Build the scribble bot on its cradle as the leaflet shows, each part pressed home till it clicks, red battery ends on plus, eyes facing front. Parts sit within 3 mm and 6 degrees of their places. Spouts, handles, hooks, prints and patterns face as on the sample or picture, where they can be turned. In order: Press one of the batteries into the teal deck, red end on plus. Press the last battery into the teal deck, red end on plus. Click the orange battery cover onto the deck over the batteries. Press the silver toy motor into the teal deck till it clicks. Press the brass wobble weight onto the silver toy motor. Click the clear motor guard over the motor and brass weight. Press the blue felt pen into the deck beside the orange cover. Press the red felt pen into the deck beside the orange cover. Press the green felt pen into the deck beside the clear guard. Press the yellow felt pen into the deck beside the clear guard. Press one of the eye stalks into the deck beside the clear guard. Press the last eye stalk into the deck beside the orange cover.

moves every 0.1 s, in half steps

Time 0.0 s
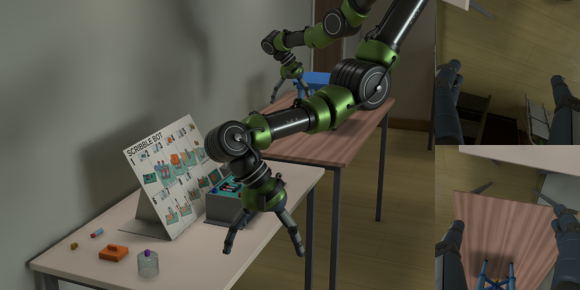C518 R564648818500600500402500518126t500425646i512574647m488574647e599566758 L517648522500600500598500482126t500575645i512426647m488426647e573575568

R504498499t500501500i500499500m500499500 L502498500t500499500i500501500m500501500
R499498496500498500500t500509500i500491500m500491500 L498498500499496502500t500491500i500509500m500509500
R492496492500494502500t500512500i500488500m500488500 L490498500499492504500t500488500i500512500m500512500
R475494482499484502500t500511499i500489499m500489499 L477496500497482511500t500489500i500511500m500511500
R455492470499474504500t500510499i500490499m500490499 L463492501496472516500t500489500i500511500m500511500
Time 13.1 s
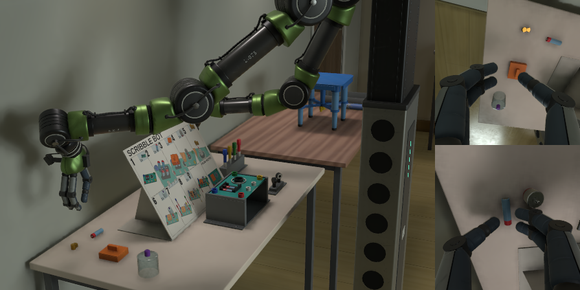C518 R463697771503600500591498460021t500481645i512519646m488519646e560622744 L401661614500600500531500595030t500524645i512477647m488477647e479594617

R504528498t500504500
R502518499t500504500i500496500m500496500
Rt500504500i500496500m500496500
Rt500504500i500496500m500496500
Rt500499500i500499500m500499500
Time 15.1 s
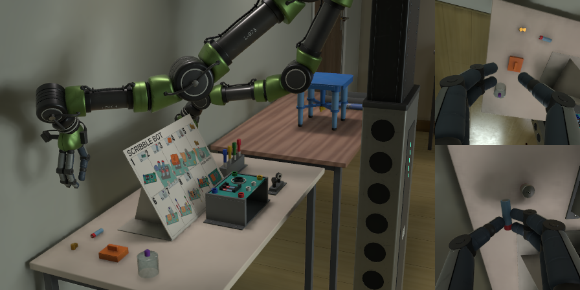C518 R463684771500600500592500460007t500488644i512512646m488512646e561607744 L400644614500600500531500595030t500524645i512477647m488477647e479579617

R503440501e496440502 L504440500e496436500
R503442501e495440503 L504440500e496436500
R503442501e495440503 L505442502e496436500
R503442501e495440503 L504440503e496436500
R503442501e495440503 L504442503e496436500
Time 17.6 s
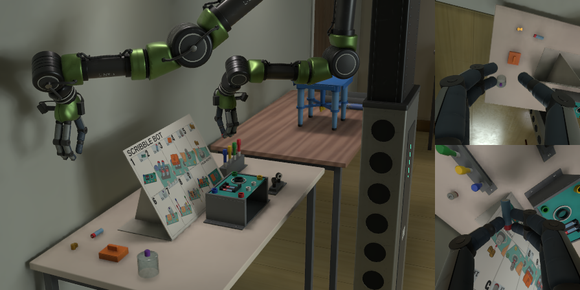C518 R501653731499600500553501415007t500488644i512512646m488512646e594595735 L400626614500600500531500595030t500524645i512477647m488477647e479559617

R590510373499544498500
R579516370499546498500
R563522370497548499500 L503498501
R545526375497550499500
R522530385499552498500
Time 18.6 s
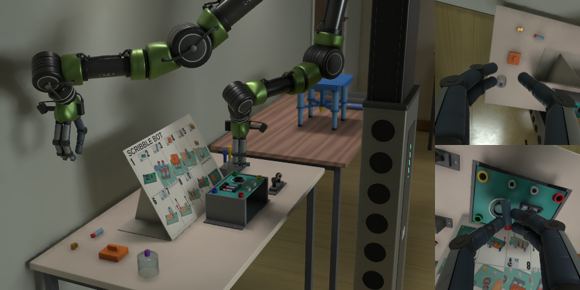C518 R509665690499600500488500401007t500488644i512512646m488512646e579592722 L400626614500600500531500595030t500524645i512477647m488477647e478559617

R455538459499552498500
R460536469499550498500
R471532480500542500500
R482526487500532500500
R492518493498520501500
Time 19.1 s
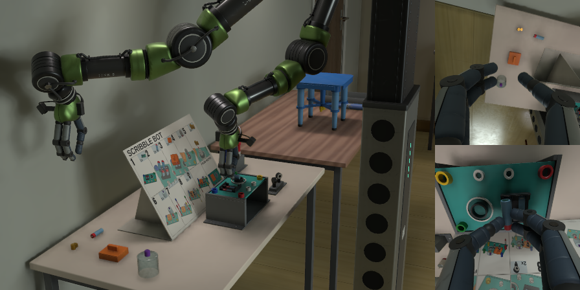C518 R502672684500600500460500408007t500488644i512512646m488512646e564586713 L400626614500600500531500595030t500524645i512477647m488477647e479559617

hold
hold
hold
hold
R501502502502500499500t500509497i500490496m500491496
R499508503
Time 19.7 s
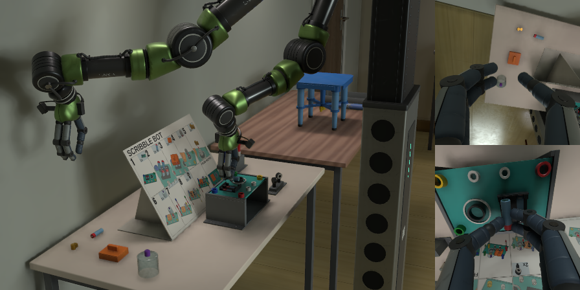C518 R502672684500600499457499410007t500488644i512512646m488512646e562586713 L400626614500600500531500595030t500524645i512477647m488477647e479559617

R500514504
R502516504
R503516501
R503514501t500508497i500493497m500493498
Rt500503499i500498499m500498499
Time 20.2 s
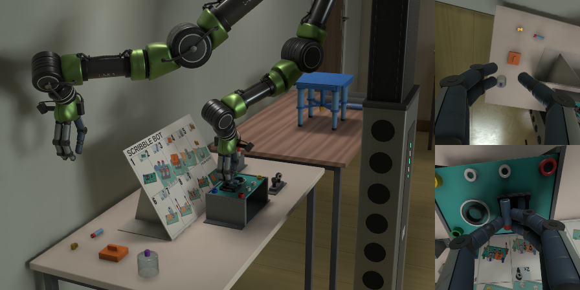C518 R501676684500600500457500410007t500487645i512511646m488512646e560584711 L400626614500600500531500595030t500524645i512477647m488477647e479559617

Rt500499500i500501500m500501500
Rt500498500i500502500m500502500
R503500501t500498500i500503500m500503501
R503496501i500502500m500503501
R504492500m500504501
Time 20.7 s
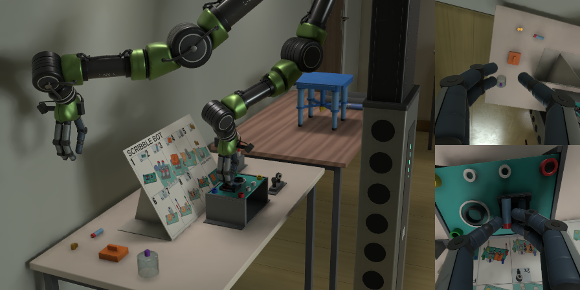C518 R501676684500600500457500410012t500484645i512515646m488512645e560584711 L400626614500600500531500595030t500524645i512477647m488477647e479559617

R511486499
R516482496t500504500i500496500m500498501
R516482496
Rt500505500i500495500m500495500
Rt500505500i500495500m500494500
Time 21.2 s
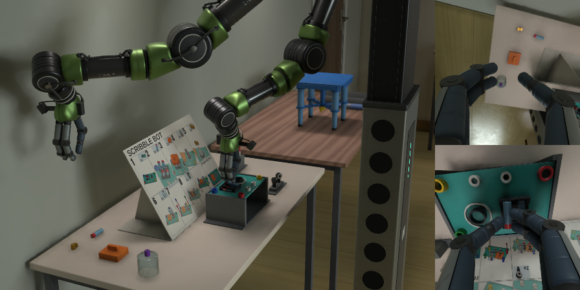C518 R503673683500600500457500410006t500488645i512511646m488512647e563586712 L400626614500600500531500595030t500524645i512477647m488477647e479559617

R503500501t500505500i500495500m500495500
R503504501t500505500i500495500m500495500
R503506501t500501500i500499500m500498500
R504510503t500505498i500496498m500495498
R503514501t500509496i500492497m500492497
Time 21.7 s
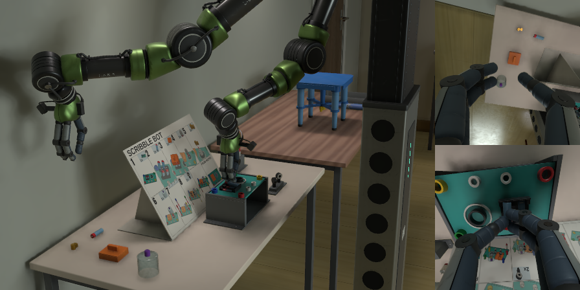C518 R503674683500600500457500410000t500494645i512506646m488506647e562586712 L400626614500600500531500595030t500524645i512477647m488477647e479559617

R504520503t500507497i500494498m500493497
R504522503t500503498i500498499m500496498
R504520503
Rt500503499
hold
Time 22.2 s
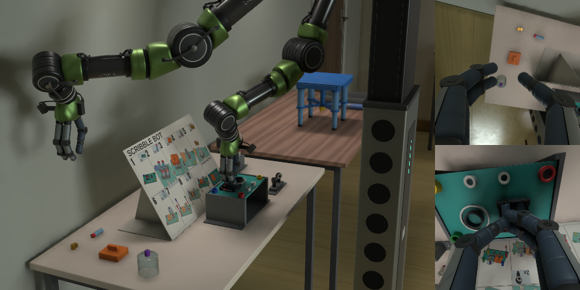C518 R503676683500600500457500410000t500495644i512503644m488505646e561585711 L401626614500600500531500595030t500524645i512477647m488477647e479559617

R506512503
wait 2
R506504503
R506492503m500497499
R508472507496498509500t500498500i500503501m500502500
R510448515489498517500t500488501i500512502m500511501
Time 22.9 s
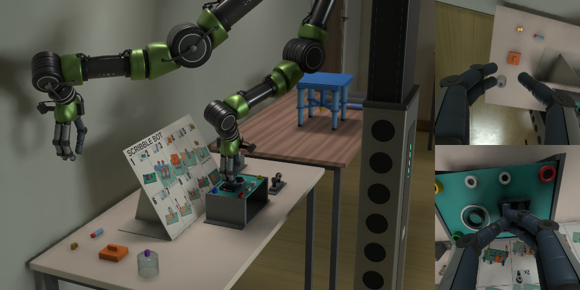C518 R503675683500600500457500410000t500495644i512505645m488505646e562586712 L400626614500600500531500595030t500524645i512477647m488477647e478559617

R518428529483496528500t500484501i500514501m500514500
R526418547477496533500t500484501i500515501m500515501
R538410568475494534500m500510500
R543406586476494531500i500506500
R547406598482494526500
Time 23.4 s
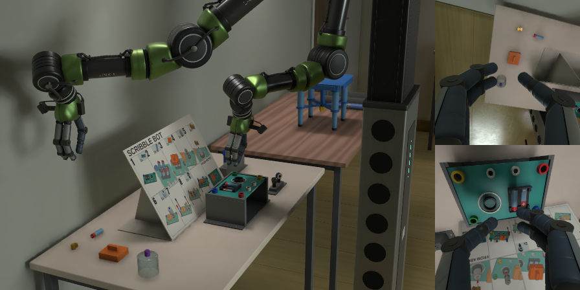C518 R507660692481597486462479410029t500476646i512522647m488522646e585594728 L401626614500600500531500595030t500524645i512477647m488477647e479559617

R548408604488496520500
R550410607494496515500
R552414611498496513500
R553416613503496510500
R554420614507496508500
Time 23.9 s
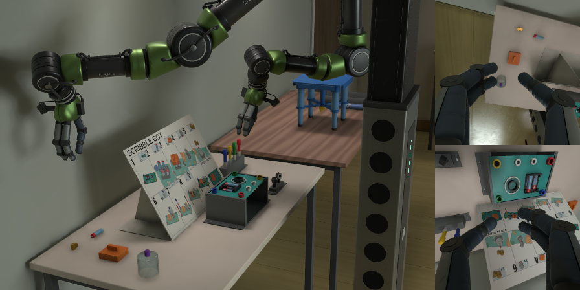C518 R516643712471593480468470410030t500476646i512523646m488523646e607594739 L400626614500600500531500595030t500524645i512477647m488477647e478559617

R554424614513498507500
R555426616516498505500
R555430616524500503500
R555432616531500499500
R555438616537500496500
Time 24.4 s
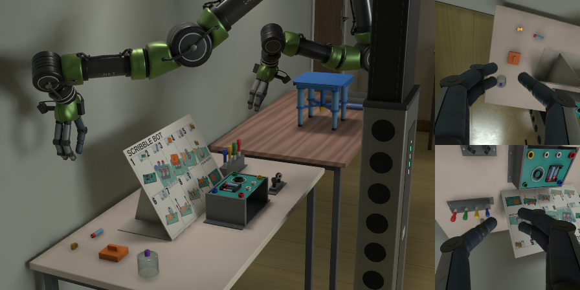C518 R526629735468594490470480407030t500476646i512523646m488523646e621592740 L400626614500600500531500595030t500524645i512477647m488477647e478559617

R554444614537500493500
R551456605532500492500
R544470592524498494500
R533488569
R522502545509496500500
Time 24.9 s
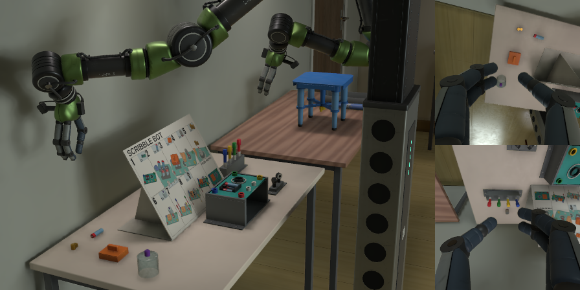C518 R535621755472596507470499404030t500476646i512523646m488523646e628590736 L400626614500600500531500595030t500524645i512477647m488477647e478559617

R513506523
hold
R505502504501500502500
hold
hold
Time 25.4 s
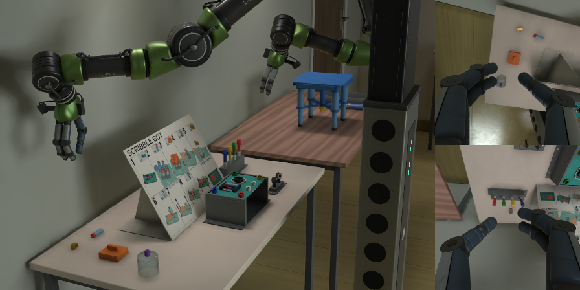C518 R536622758472596509472500404030t500476646i512523646m488523646e631589735 L400626614500600500531500595030t500524645i512477647m488477647e478559617

hold
R503500501 B500503500
B499513499
B499528499
B498541499
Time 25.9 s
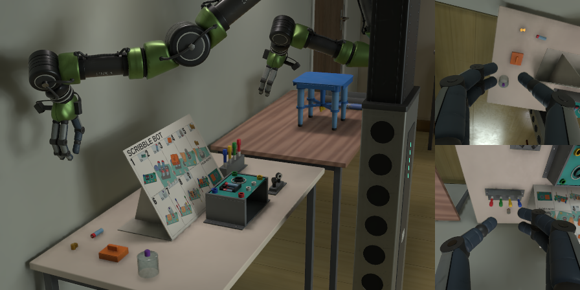C518 R534622753471595508471499404030t500476646i512523646m488523646e629589730 L398625610500600499532501595030t500524645i512477647m488477647e476559613

B498549499
B497551499
B497548499
B498538499
B499525499
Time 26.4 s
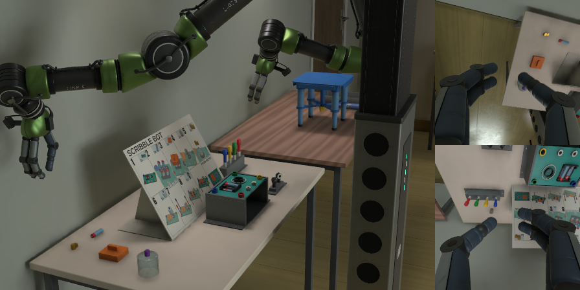C518 R524621728472595510471501404030t500476646i512523646m488523646e620589707 L388627585501600501532499595030t500524645i512477647m488477647e467559591

B500511499
hold
hold
hold
hold
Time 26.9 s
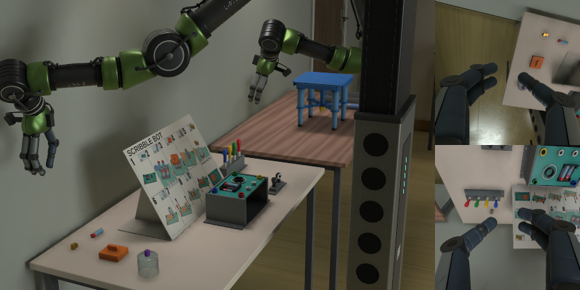C518 R525622730471595509471500404030t500476646i512523646m488523646e620589705 L388626587500600500532500595030t500524645i512477647m488477647e466559589

hold
hold
hold
hold
hold
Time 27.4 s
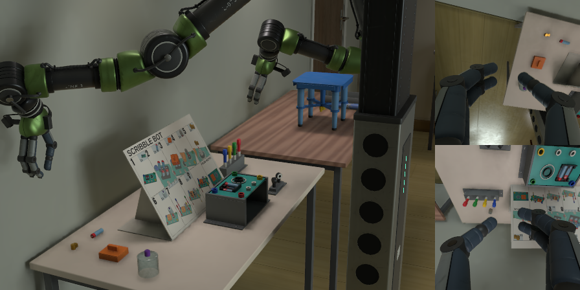C518 R524622728472595509471500404030t500476646i512523646m488523646e619589705 L388626585500600500532500595030t500524645i512477647m488477647e466559588

hold
hold
hold
hold
R503502501 L503502501
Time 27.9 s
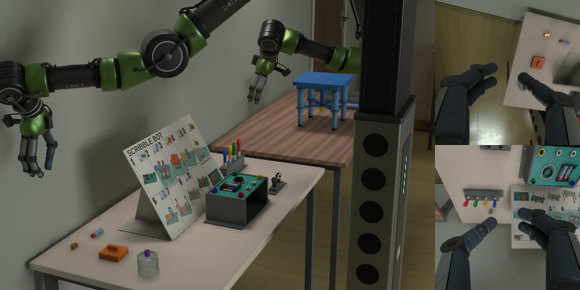C518 R524622728472595509471500404030t500476646i512523646m488523646e619589705 L388626585500600500532500595030t500524645i512477647m488477647e466559588

R503512501e497514499 L504510503e498510501
R504528503e497528499 L504524503e498526501
R504544503e497544499 L504540503e498542501
R503560501e500552500 L503556501e497548499
R503566501e502556499 L503564501e496550500
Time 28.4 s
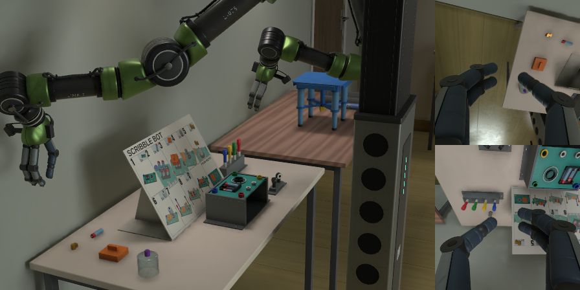C518 R524629728472595509471500404030t500476646i512523646m488523646e619594705 L388633586500600500532500595030t500524645i512477647m488477647e466564589

R503564501e500556500 L503564501e497552499
R503560501e500556500 L503558501e498554501
R503556501e500556500 L503556501e498554501
R503556501e498558501 L503554501e498554501
R503556501e497558499 L503554501e498556501
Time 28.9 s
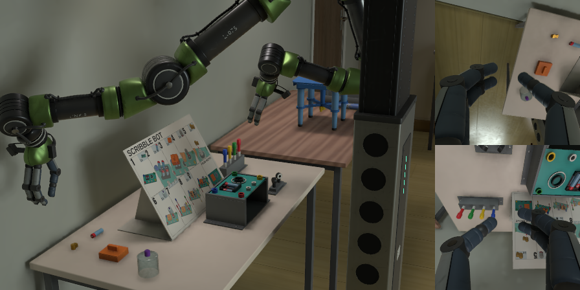C518 R524641728472595509471500404030t500476646i512523646m488523646e620605705 L388645586500600500532500595030t500524645i512477647m488477647e465575588

R503554501e497560499 L503552501e500558500
R503558501e497560499 L503556501e500558500
R503558501e497560499 L504556503e500558500
R503558501e497560499 L504556503e498558501
R503554501e497560499 L503550501e500558500
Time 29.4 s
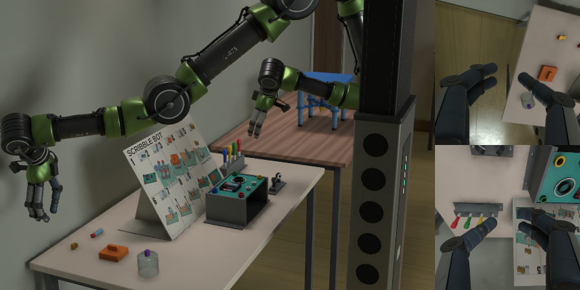C518 R524652728472595509471500404030t500476646i512523646m488523646e620616705 L388657586500600500532500595030t500524645i512477647m488477647e465586588

R503542501e496560500 L503540501e501558502
R503528501e496542500 L503526501e500542500
hold
R503504501
hold
hold
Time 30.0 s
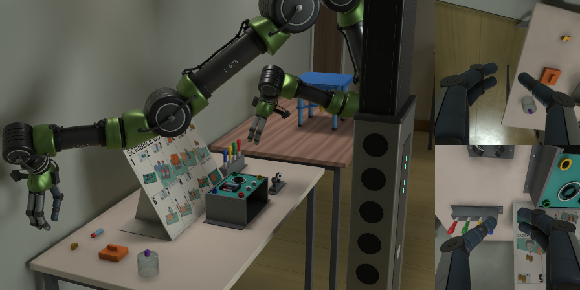C518 R524656728472595509471500404030t500476646i512523646m488523646e619624705 L388661586500600500532500595030t500524645i512477647m488477647e466594589

L505492504500494500500i500501500m500501500
L505486509500488500500t500496499i500504499m500504499
L506484519499474498500t500498500i500502500m500502500
L509486532499464498500t500496499i500504499m500504499
L513492548501456497500t500501500i500499500m500499500
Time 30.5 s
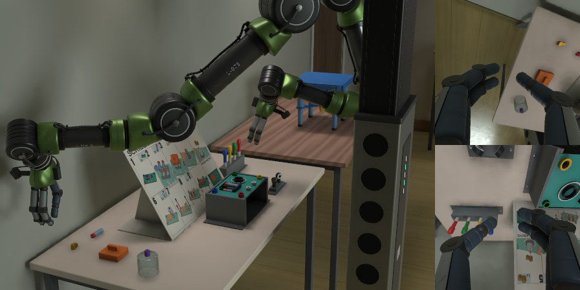C518 R524657728472595509471500404030t500476646i512523646m488523646e619624705 L388659589501600500519500598023t500521645i512481646m488481646e468597590

L517498559502454499500t500501500
L519506572502452499500t500501501
L523514581502452499500
L524520592501450497500
L524526596503450496500
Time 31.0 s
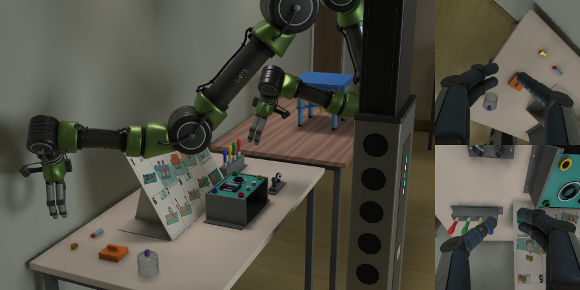C518 R524657728472595509471500404030t500476646i512523646m488523646e619624705 L392661603503600501486500599026t500522645i512479646m488479646e478608596

L525532603503450498500
L526538607502452499500
L526544609502452499500
L526548609502452499500
L526552604503450501500
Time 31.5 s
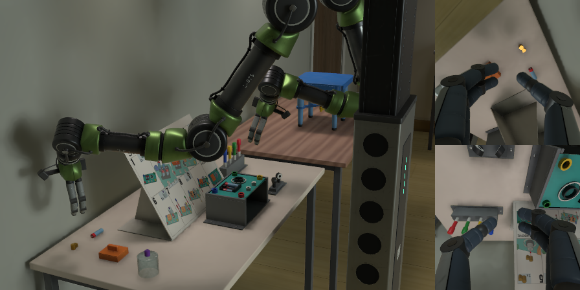C518 R524657728472595509471500404030t500476646i512523646m488523646e619624705 L396670624504600503455499589026t500522646i512479646m488479646e488616605

L525556603503450501500
L524558596503452501500
L522558589504452500500
L519560579504452500500
L518562570503452501500
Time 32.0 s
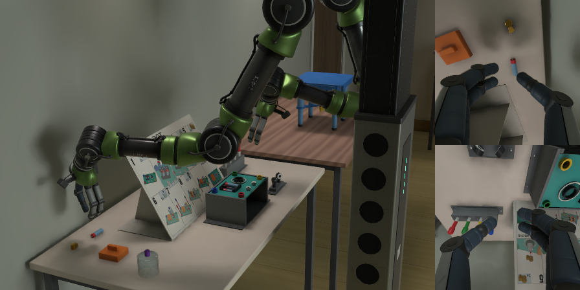C518 R524657729472595509471500404030t500476646i512523646m488523646e619624705 L400681642503600506428498570026t500522646i512479646m488479646e496620612

L515560556503452501500
L513558543503456501500
L509550529503466501500
L505540518501478502500
L504524507501488502500
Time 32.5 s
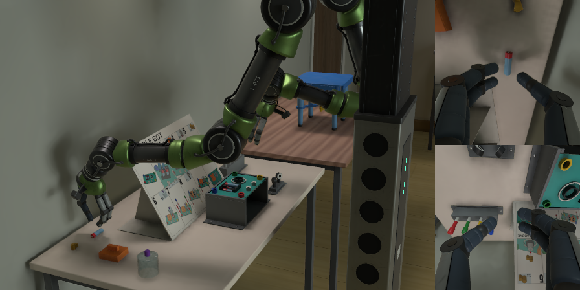C518 R525657729472595509471500404030t500476646i512523646m488523646e619624705 L402692649501600508413497550026t500522646i512479646m488479646e499621615

hold
L503502501500498500500
hold
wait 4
L499498498
hold
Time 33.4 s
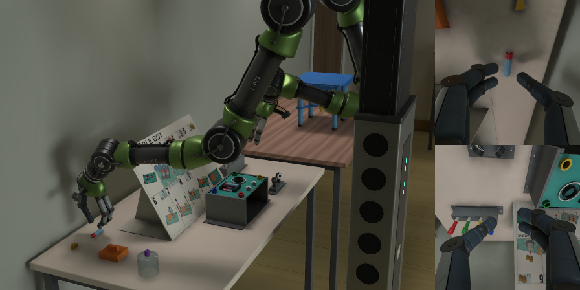C518 R525657729472595509471500404030t500476646i512523646m488523646e619624705 L402693649501600508413497549026t500522646i512479646m488479646e499621615

L499500498
hold
hold
L502498499
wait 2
L502506499501500502500
L502514499500498504500
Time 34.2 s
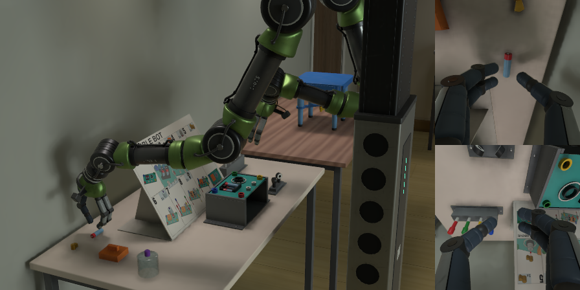C518 R525657729472595509471500404030t500476646i512523646m488523646e619624705 L402693649501600508413497549026t500522646i512479646m488479646e499621615

L502528499
L502536499500498504500t500496500i500503500m500503500
L500536500t500495500i500504500m500504500
L500530500t500495500i500504500m500504500
L500520500t500495500i500504500m500504500
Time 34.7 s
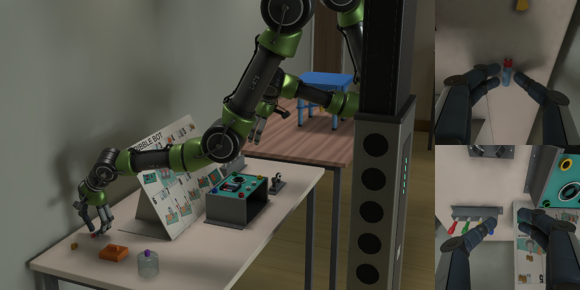C518 R524657729472595509471500404030t500476646i512523646m488523646e619624705 L401699649498600508412495548017t500517646i512483646m488483646e499621616

Lt500495500i500504500m500504500
Lt500495500i500504500m500504500
Lt500495500i500504500m500504500
Lt500495500i500504500m500504500
Lt500499499i500501500m500501500
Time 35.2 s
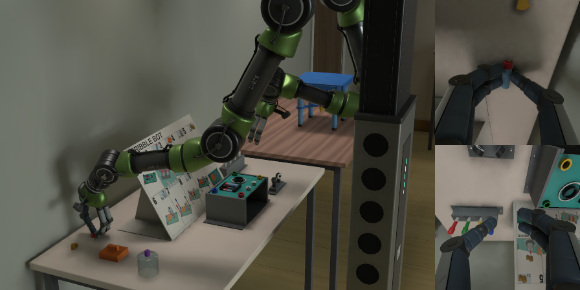C518 R525657729472595509471500404030t500476646i512523646m488523646e619624705 L401700649498600508412495548008t500512646i512486647m488486647e498621616

Lt500494497i500504498m500504498
Lt500490495i500507497m500507497
L502498499t500487494i500509496m500509496
L502488499
L505476497t500490496i500508497m500508497
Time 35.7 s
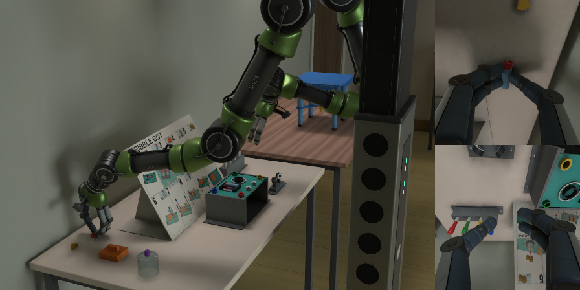C518 R524657729472595509471500404030t500476646i512523646m488523646e619624705 L402700649498600508412495548006t500510645i512487646m488487646e498621616

L516460484500506500500t500491496
L532448466500512500500
L556440444498524501500
L576438428500534500500
L597440419499544498500
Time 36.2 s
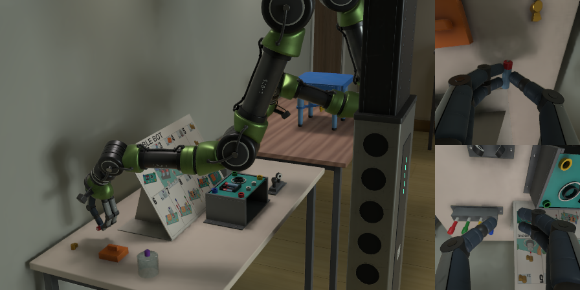C518 R524657729472595509471500404030t500476646i512523646m488523646e619624705 L410690641499600508419495558006t500510645i512487646m488487646e508625612

L608442419499548498500
L619448429499552498500
L627452440499552498500
L636456461499552498500
L641460481499552498500
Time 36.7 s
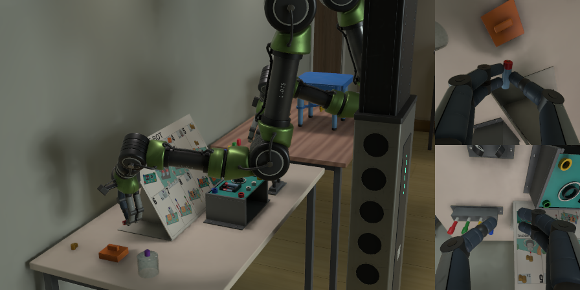C518 R524657728472595509471500404030t500476646i512523646m488523646e619624705 L433680629502600507443495582006t500510645i512487646m488487646e527629606

L644464507498552497500
L640470529498552497500
L634474551496552497500
L628478568499552498500
L621480581499552498500
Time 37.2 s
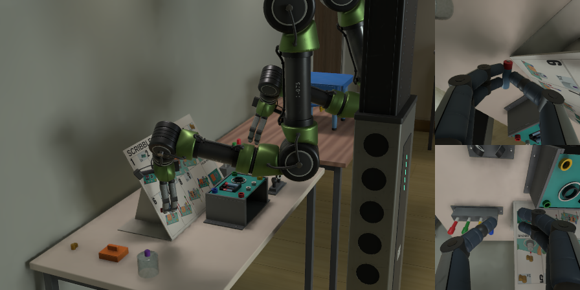C518 R525657729472595509471500404030t500476646i512523646m488523646e619624705 L460675636504600504474497597006t500510645i512487646m488487646e545630605

L615482591499552498500
L608484600499552498500
L604484604499552498500
L602484608499552498500
L598486610499552498500
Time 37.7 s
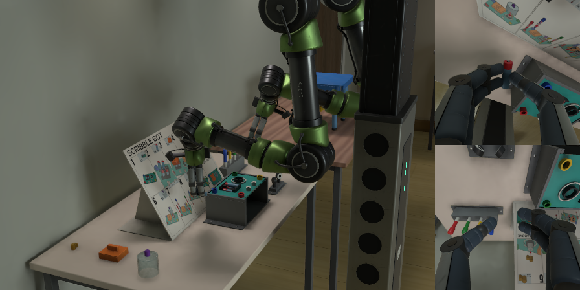C518 R525657729472595509471500404030t500476646i512523646m488523646e619624705 L480671655505600500509499600006t500510645i512487646m488487646e552629599

L596486611499552498500
L594488608500548500500
L587492598500542500500
L576498583500532500500
L557506562501522497500
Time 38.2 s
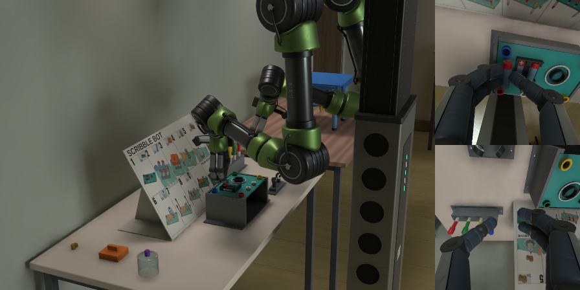C518 R525657729472595509471500404030t500476646i512523646m488523646e619624705 L497670674504600497537501593006t500510645i512487646m488487646e546629597

L537512541
L521512521502506499500
hold
hold
hold
hold
